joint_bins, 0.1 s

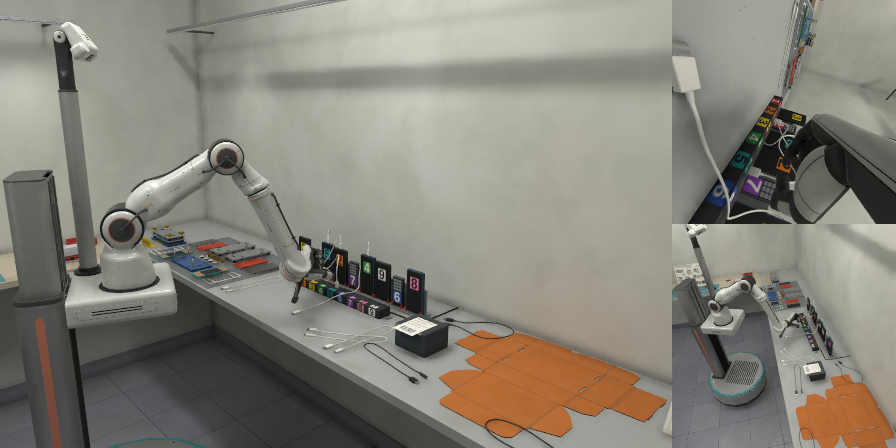R joints 5 52 105 -48 -76 -30, 743 151 882, 89 28 -37, -28 96 5, 4, tips 24 49 154, 25 86 157, 9 62 105, -14 57 94, -30 55 85. Torso joints 578. Base. Camera 106 -1652 1538, 34 91 -24, 94 -35 -1

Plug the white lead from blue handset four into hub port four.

128 121 127 108 143 152 7 128 128 128 128 128 128 128 128 128 128 128 128 128 128 128 128 128 128 128
